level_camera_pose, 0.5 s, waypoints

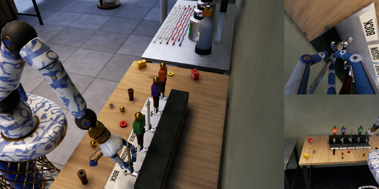R -80 787 503, 54 82 -18, -11 28 95, 22, tips 0 -18 147, 17 8 146, -17 10 147. Base. Camera 941, -3 66 75, 100 4 0
R480697376554582482489528595022t500500500i500500500m500500500 B500500500

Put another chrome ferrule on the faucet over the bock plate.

R480701376554582482489528595040t500491500i508507500m492504499
